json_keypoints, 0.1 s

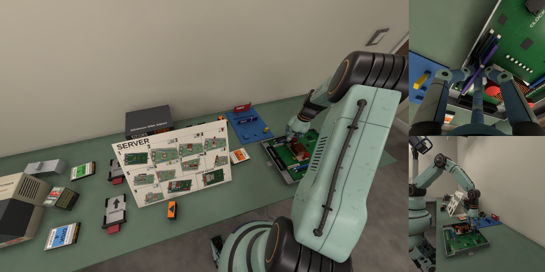R 392 -384 43, -1 0 -100, -100 -2 1, 5, tips 0 -12 145, 6 7 146, -7 7 144. Base. Camera 42 190 695, 59 -17 -79, -27 -96 0
{"arm": {"points": [393.4, -384.3, 162.6, 404.4, -383.5, 42.4, 379.5, -384.1, 42.7], "thumb": [0.0, -12.1, 144.7], "index": [5.7, 7.1, 145.8], "middle": [-7.4, 7.1, 144.3]}, "base": [0.0, 0.0, 0.000]}

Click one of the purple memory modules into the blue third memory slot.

{"arm": {"points": [393.5, -384.4, 160.6, 412.5, -383.4, 40.3, 371.4, -384.3, 40.8], "thumb": [0.0, -23.1, 145.7], "index": [18.7, 12.1, 145.8], "middle": [-17.4, 11.1, 145.2]}, "base": [0.0, 0.2, 0.000]}
